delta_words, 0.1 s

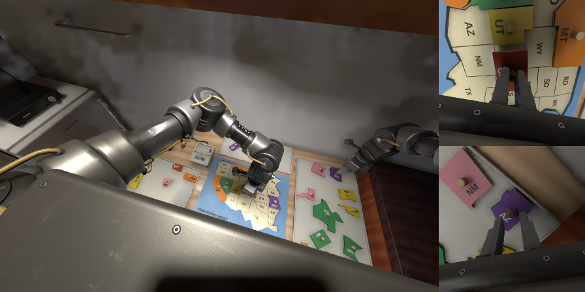R 611 671 304, 0 100 0, 84 0 54, 24. L 141 668 207, 0 100 0, 60 0 80, 10. Base. Camera 727, 0 83 56, 100 0 0

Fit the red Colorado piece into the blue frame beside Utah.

R left 2 down 12 L left 2 down 13 near 1 close 10 B500500500
